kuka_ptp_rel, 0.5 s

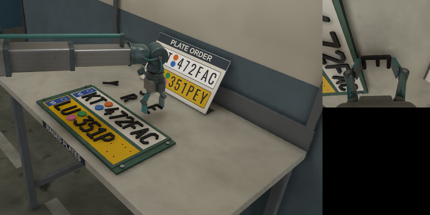R joints 25 88 173 173 0 -88 -111, 783 -335 31, 0 0 -100, 100 -6 0, 73. Torso joints 663. Camera -6 -1157 710, 61 60 -51, 73 -68 7

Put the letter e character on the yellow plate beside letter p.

PTP_REL {A1 6.92, A2 0.34, A3 -43.9, A4 -44.0, A5 0.13, A6 -0.15, A7 -8.70}
GRIP(63.1)
